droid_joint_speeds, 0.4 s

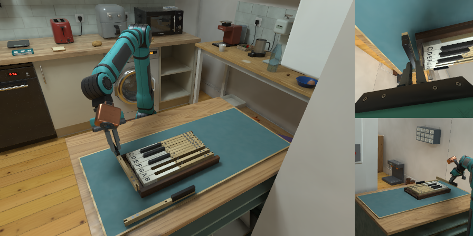R joints 29 2 98 25 56 -50, 720 -273 993, 53 11 -84, -21 98 0, 10. Camera 1342 -302 1520, -77 33 -55, 36 93 4

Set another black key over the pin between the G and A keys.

[-0.12, 0.21, -0.29, 0.27, 0.64, -1.03, 1.00]
